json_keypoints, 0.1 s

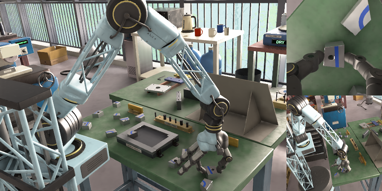R 386 -453 32, -2 4 -100, -59 80 5, 39, tips 0 -33 176, 30 125 157, 0 30 179, -30 125 157. Camera -524 -843 767, 74 56 -38, 57 -82 -9
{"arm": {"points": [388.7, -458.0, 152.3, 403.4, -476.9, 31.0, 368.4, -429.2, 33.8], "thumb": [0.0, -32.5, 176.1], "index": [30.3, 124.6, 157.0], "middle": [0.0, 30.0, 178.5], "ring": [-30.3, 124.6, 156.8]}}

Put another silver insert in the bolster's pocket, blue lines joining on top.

{"arm": {"points": [388.5, -458.0, 152.3, 398.1, -469.8, 31.5, 373.6, -436.5, 33.4], "thumb": [0.0, -8.5, 168.1], "index": [30.3, 117.6, 163.0], "middle": [0.0, -3.0, 165.5], "ring": [-30.3, 117.6, 162.8]}}
